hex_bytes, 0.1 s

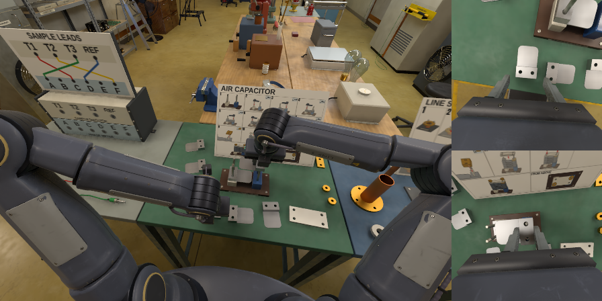R 117 491 405, 5 94 32, 99 0 -15, 29. L -44 565 267, 2 95 30, 100 0 -5, 71. Base. Camera 629, 0 73 68, 100 0 0

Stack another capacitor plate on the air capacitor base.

7D97FD86F800800800D5D8007FF8677FB80080E5A1800800800
